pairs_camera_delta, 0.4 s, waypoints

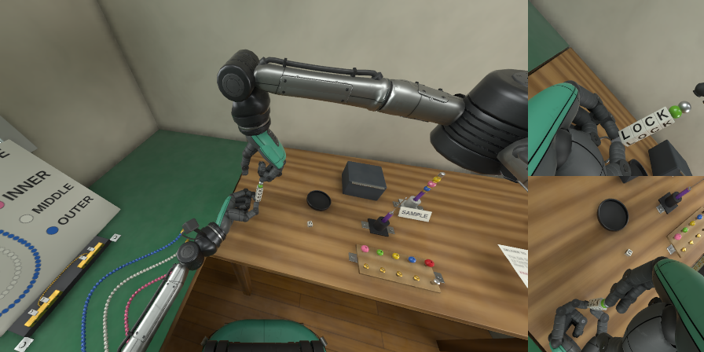R -22 -7 429, -42 65 63, 90 23 36, 29, tips 15 25 125, 23 68 125, 6 69 125, -10 41 66, -21 39 59. L -13 73 516, 97 -19 18, 26 69 -67, 0, tips 18 -36 106, 19 -56 108, 6 -45 64, -10 -43 57, -22 -41 52. Base. Head 0 38. Camera 1280, 0 -69 -72

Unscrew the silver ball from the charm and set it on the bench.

R: position x=+11 y=+7 z=+9 rotation rx=-0.5 ry=-2.9 rz=+2.7 grip=+1 thumb thumb_x=+0 thumb_y=+0 thumb_z=+0 index index_x=+0 index_y=+0 index_z=+0 middle middle_x=+0 middle_y=+0 middle_z=+0 ring ring_x=+0 ring_y=+0 ring_z=+0 little little_x=+1 little_y=+0 little_z=-1 | L: position x=+0 y=+0 z=+0 thumb thumb_x=+0 thumb_y=-3 thumb_z=-2 index index_x=+1 index_y=+4 index_z=-2 middle middle_x=+0 middle_y=+0 middle_z=+0 ring ring_x=+0 ring_y=+0 ring_z=+0 little little_x=+0 little_y=+0 little_z=+0
